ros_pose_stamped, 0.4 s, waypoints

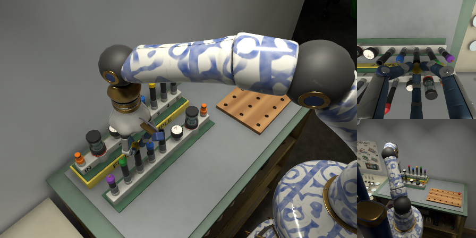R 508 331 169, 1 1 -100, 42 91 1, 14, tips 0 -15 146, 13 8 146, -13 7 146. Base. Camera 123 523 770, 48 -42 -77, -66 -75 -1
pose: {position: {x: 0.5079, y: 0.3305, z: 0.1694}, orientation: {x: 0.212, y: 0.977, z: 0.003, w: 0.003}}
gripper: {position: 0.0141}
thumb: {thumb_x: 0.0000, thumb_y: -0.0151, thumb_z: 0.1459}
index: {index_x: 0.0134, index_y: 0.0076, index_z: 0.1460}
middle: {middle_x: -0.0126, middle_y: 0.0075, middle_z: 0.1461}
base: {forward: 0.0000, left: 0.0000, turn_left: 0.000}

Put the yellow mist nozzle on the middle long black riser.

pose: {position: {x: 0.5077, y: 0.3299, z: 0.1569}, orientation: {x: 0.213, y: 0.977, z: 0.003, w: 0.003}}
gripper: {position: 0.0000}
thumb: {thumb_x: 0.0000, thumb_y: 0.0042, thumb_z: 0.1346}
index: {index_x: -0.0106, index_y: -0.0083, index_z: 0.1290}
middle: {middle_x: 0.0117, middle_y: -0.0070, middle_z: 0.1287}
